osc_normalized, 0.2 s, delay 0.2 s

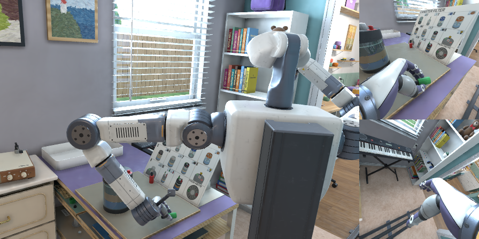R 606 -178 490, 0 0 -100, 100 0 0, 96, tips 15 -12 123, 21 106 124, 4 106 125, -13 107 122, -28 104 102. L 233 303 52, 39 -52 -76, -89 -42 -17, 16, tips 15 -31 124, 24 -61 125, 6 -63 126, -10 -40 60, -21 -40 54. Camera -760 261 710, 97 2 -26, 4 -100 7

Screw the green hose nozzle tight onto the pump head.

[0.000, 0.000, 0.000, 0.000, 0.000, 0.000, -1.00, 0.000, 0.000, 0.000, 0.000, 0.000, 0.000, 0.000, 0.000, 0.000, 0.000, 0.000, 0.000, 0.000, 0.000, 0.000, 0.059, 0.176, 0.228, 0.271, 0.024, -0.416, 0.98, 0.000, 0.000, 0.000, 0.000, 0.000, 0.000, 0.000, 0.000, 0.000, 0.000, 0.000, 0.000, -0.002, -0.004, -0.006]
